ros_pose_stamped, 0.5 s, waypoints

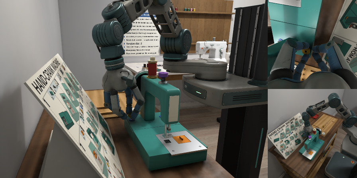R 513 198 68, -19 1 -98, 81 -56 -16, 20, tips 0 -27 156, 13 0 150, 0 13 150, -28 0 156. Base. Camera 657 812 324, -26 -93 -26, -96 27 0
pose: {position: {x: 0.5131, y: 0.1976, z: 0.0679}, orientation: {x: -0.880, y: -0.464, z: 0.082, w: 0.050}}
gripper: {position: 0.0203}
thumb: {thumb_x: 0.0000, thumb_y: -0.0267, thumb_z: 0.1558}
index: {index_x: 0.0125, index_y: 0.0000, index_z: 0.1503}
middle: {middle_x: 0.0000, middle_y: 0.0126, middle_z: 0.1503}
ring: {ring_x: -0.0284, ring_y: 0.0000, ring_z: 0.1558}
base: {forward: 0.0000, left: 0.0000, turn_left: 0.000}

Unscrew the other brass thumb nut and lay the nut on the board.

pose: {position: {x: 0.5191, y: 0.1943, z: 0.0849}, orientation: {x: -0.881, y: -0.464, z: 0.082, w: 0.050}}
gripper: {position: 0.0284}
thumb: {thumb_x: 0.0000, thumb_y: -0.0258, thumb_z: 0.1558}
index: {index_x: 0.0225, index_y: 0.0000, index_z: 0.1553}
middle: {middle_x: 0.0000, middle_y: 0.0226, middle_z: 0.1553}
ring: {ring_x: -0.0266, ring_y: -0.0030, ring_z: 0.1549}
base: {forward: 0.0001, left: 0.0000, turn_left: 0.001}
